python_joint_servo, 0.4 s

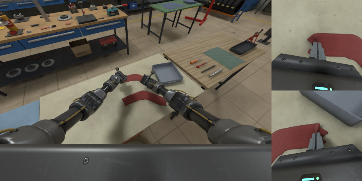R joints 46 2 -59 45 -1 -61 78, 723 -134 858, 59 -26 -76, -41 -91 0, 3. L joints 45 0 -41 41 -4 -51 50, 749 143 858, 58 9 -81, 15 -99 0, 3. Torso joints 879. Base. Head 0 55. Camera 121 0 1564, 57 0 -82, 0 -100 0
right.servo_j([0.807, 0.028, -1.038, 0.791, -0.012, -1.069, 1.354])
right.gripper.move(0.003)
left.servo_j([0.788, 0.005, -0.708, 0.707, -0.068, -0.892, 0.874])
left.gripper.move(0.003)
torso.move(0.879)
base.move(0.000, 0.000, 0.000)
head.move(-0.001, 0.961)

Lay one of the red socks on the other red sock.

right.servo_j([0.817, 0.043, -1.037, 0.851, -0.006, -1.124, 1.349])
right.gripper.move(0.000)
left.servo_j([0.782, 0.017, -0.711, 0.786, -0.041, -0.960, 0.887])
left.gripper.move(0.000)
